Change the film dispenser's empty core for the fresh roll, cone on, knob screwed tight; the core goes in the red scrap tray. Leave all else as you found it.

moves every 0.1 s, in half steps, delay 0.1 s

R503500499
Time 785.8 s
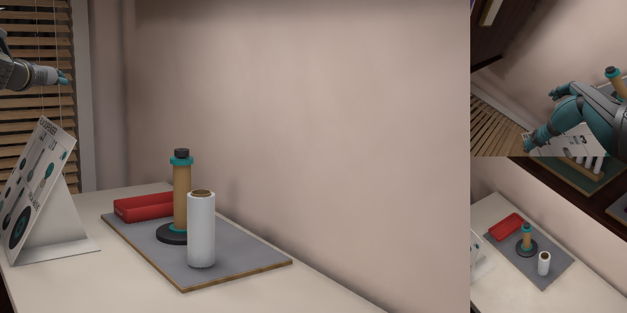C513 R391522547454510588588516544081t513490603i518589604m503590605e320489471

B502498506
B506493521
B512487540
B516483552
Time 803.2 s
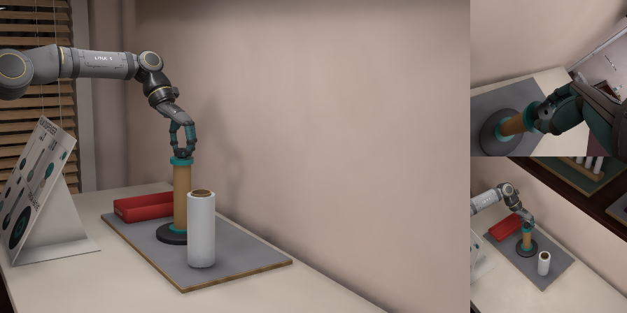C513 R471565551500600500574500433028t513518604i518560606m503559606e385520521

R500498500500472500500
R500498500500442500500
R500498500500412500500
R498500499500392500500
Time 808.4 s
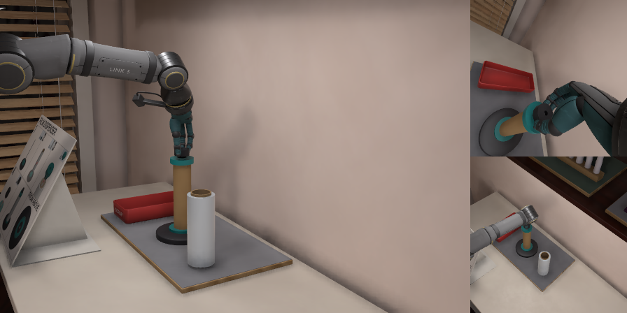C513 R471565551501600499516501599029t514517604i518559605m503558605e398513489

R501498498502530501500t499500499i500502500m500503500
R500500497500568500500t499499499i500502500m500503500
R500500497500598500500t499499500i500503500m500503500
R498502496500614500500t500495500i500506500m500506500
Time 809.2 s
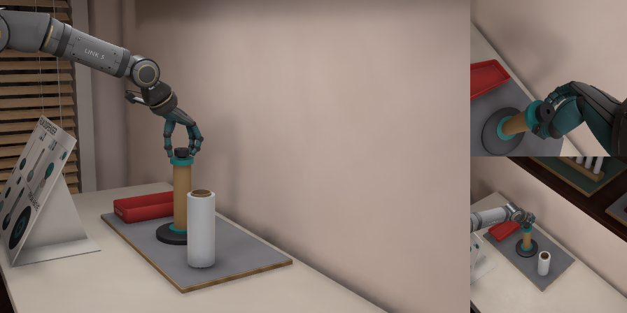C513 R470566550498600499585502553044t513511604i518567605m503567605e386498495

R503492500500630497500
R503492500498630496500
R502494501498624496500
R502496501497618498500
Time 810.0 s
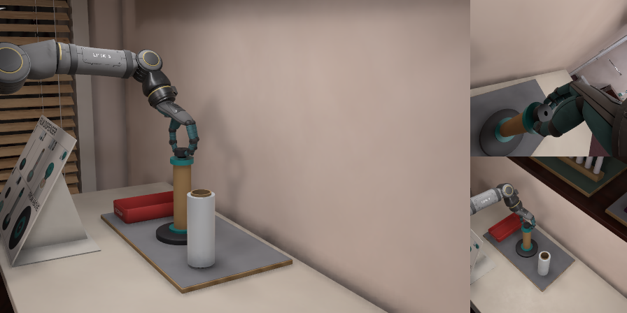C513 R471564551500600501576501435032t512516604i518561606m503560605e383517521

Rt501505499i499497499m501501499
Rt501513497i499492497m501499498
Rt502519495i499488496m501497498
Rm500495498
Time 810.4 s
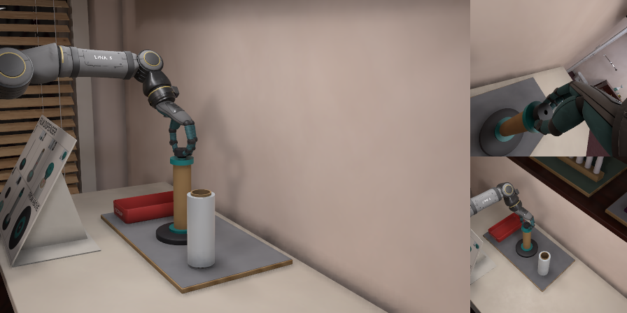C513 R471564551500600500574500433030t513518604i518560606m504560605e385519521

R500500500500498500500t502519495i499485496m500493498
R501500498500472500500
R501500498500442500500
R500500497500412500500
R500500497500392500500
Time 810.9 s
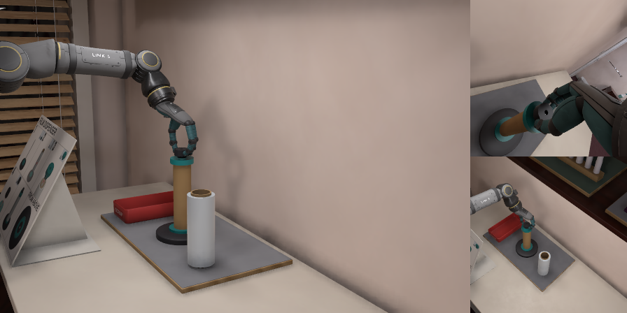C513 R471565551500600500582500443028t513518604i518559605m503559605e382514521

R498500499500380500500
R498502499502374501500
R498502499502372501500
R498502499500372500500
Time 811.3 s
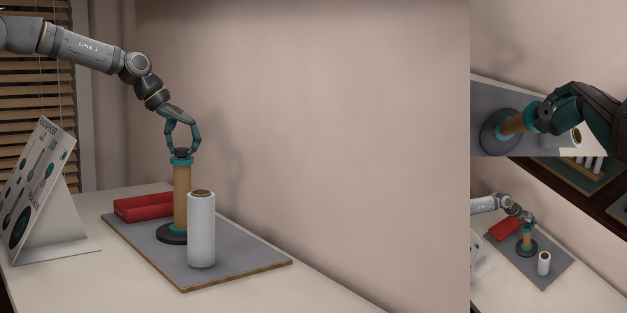C513 R471565551499600500600501494028t514519604i519560605m503559604e378499511

R500500500501372498500
R500500500503370500500t499518495
R501498498504372501500
R503498500504378501500
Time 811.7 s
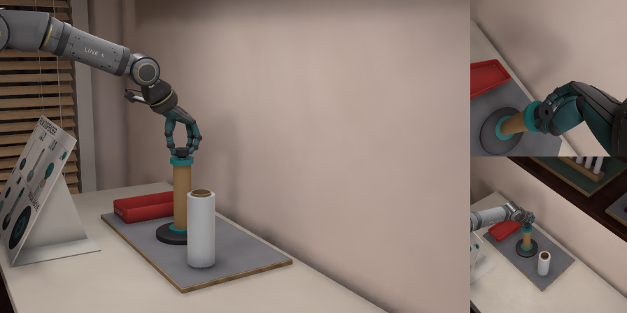C513 R470565551500600498572502569028t513519604i518560605m503559605e388499494

R503498500504388501500t501515497i499489498m501495499
R502500497504418501500t501506499i500496499m500498500
R502500497503454502500t500501500i500502500m500501500
R502500497502506501500t499501500m500503500
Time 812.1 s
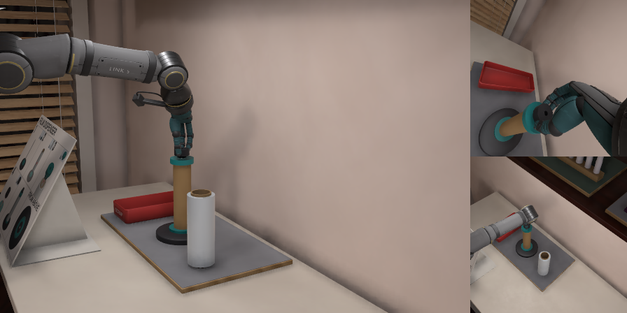C513 R470564551501600499521501598029t512517604i518559605m503558605e399515490

R501500498500550500500t499500500i500502500m500503500
R500500497500586500500t499499499i500503500m500503500
R498500499500608500500t500496499i500505500m500505500
R498502499500620500500t501495500i500505500m500505500
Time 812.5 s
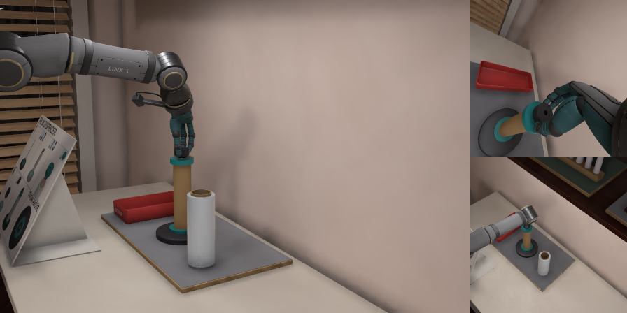C513 R471565551500600499531500595034t512515604i519562605m503562605e397510489

R500500497500626500500i499504500m500504500
R501498496501628498500t500498500
R502494497501630498500m500501500
R504492498500630497500t500501500
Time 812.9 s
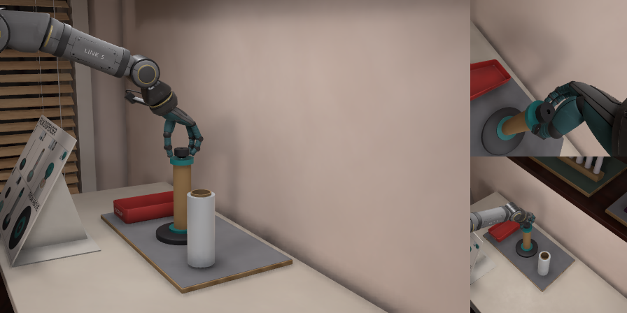C513 R470566551499600499585502553044t512510604i518567605m503567605e384497498

R504492501500630497500
R503492502498628496500
R503494502498622496500
R502496501497612498500t500502500i500498500m500498500
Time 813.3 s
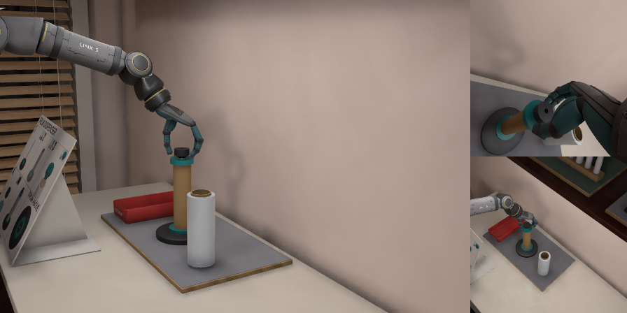C513 R471565550498600501598502483043t512511604i518567605m503567605e378502515

R499498502497582498500t500508500i500492500m500493500
R496502502497550500500t500512500i500488500m500489500
R494500501497522500500t500511500i500488500m500489500
R498500499t501501500i500499500m500502500
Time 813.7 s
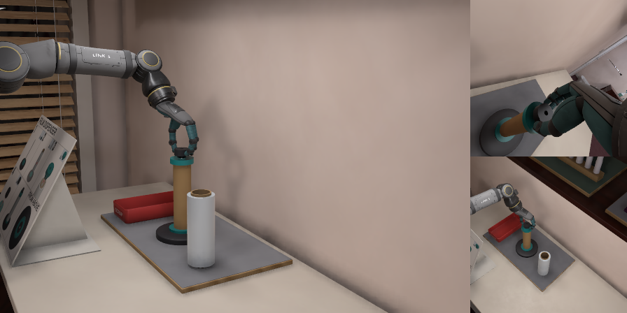C513 R471564551500600501577500436031t512517604i518561605m503561605e384518521

Rt502509498i500495498m501501499
R498502499500500500500t502517495i499490496m501498498
Rt502518495i499488496m500495498
Rt502519495i499485496m500492498
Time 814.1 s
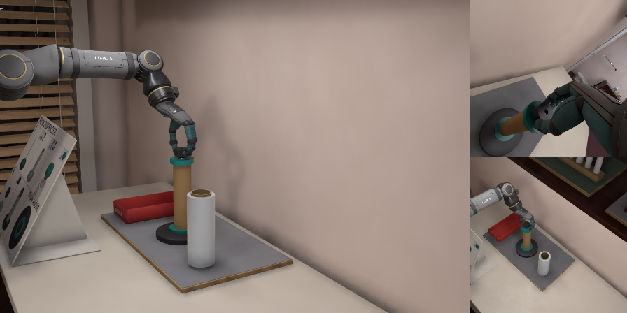C513 R471565551500600500574500433030t512518604i518561605m504561605e385520521

hold
Rm500493499
R501498498500486500500m500494499
R501498498500458500500
R501498498500428500500
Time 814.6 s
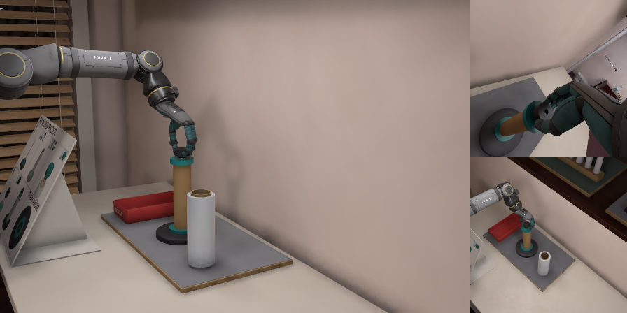C513 R471565551500600500574500433028t512519604i518560605m503559605e384519522

R501498498500402500500
R500500497500384500500
R500500497502376501500
R498500499502372501500
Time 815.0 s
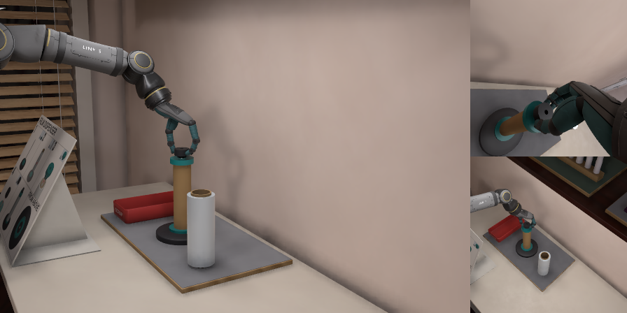C513 R471565551499600500597501477028t513518604i518560605m503559605e377504517

R500500500502372501500
R500500500501372498500
R500500500503372500500
R501498498503372500500
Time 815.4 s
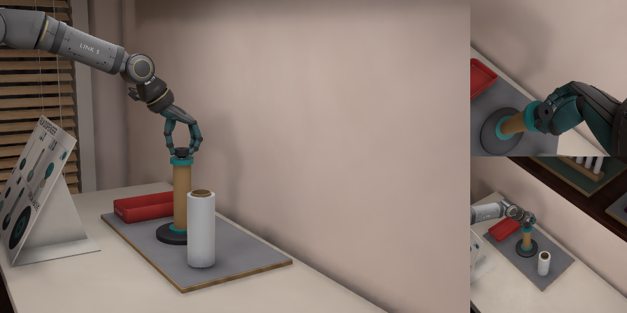C513 R471565551499600498588501547028t513519604i518560605m503559605e383497500

R501498498504376501500
R503496500504382501500
R502498497503402502500t501511498i500492499m501497499
R502498497503434502500t500501500i500499500m500500499
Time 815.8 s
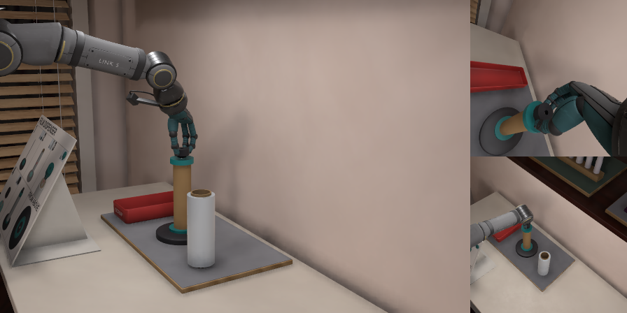C513 R471564551501600498536501593028t513518604i518560605m503559605e395508489

R500498497503478502500t499500500i500502500m500502500
R500500497502530501500t499500499m500502500
R500500497500568503500t499499500i500502500m500503501
R500500497499598502500t499499500i500503500m500503501
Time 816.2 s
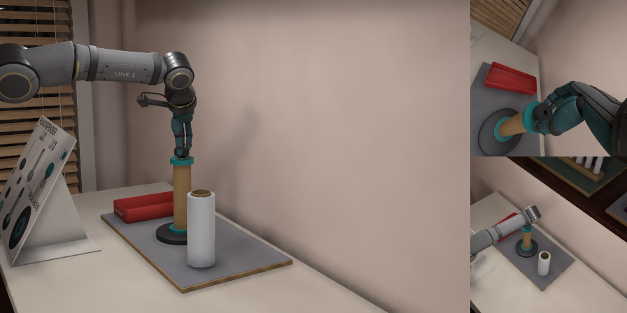C513 R471564551500600500514500599032t513516605i518561605m503560605e399516490

R498500499500614500500t500495500i500506500m500507500
R498502499500624500500i500504500
R500500497501628498500i500503500
R501498498501628498500t500499500
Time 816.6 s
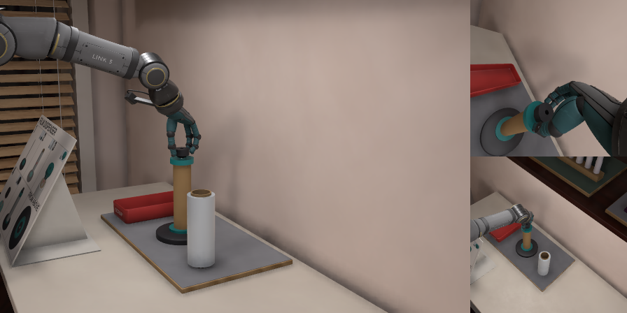C513 R471565551499600499560501580040t513513605i518566605m503565605e389500492

R501494498500630497500
R503492500500630497500
R503492500498630496500e481556597
R502494501497624498500
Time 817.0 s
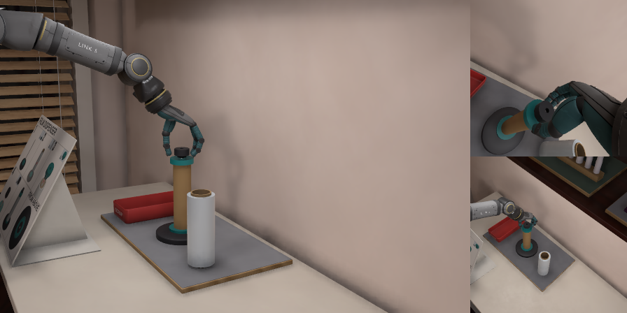C513 R470565550498600501600502510044t513511604i518567605m503568605e378498509

R502496501497618498500
R499498502497598498500t500506500i500495500m500495500
R497500500496566499500t500511500i500490500m500490500
R497502500497536500500t500512500i500488500m500488500
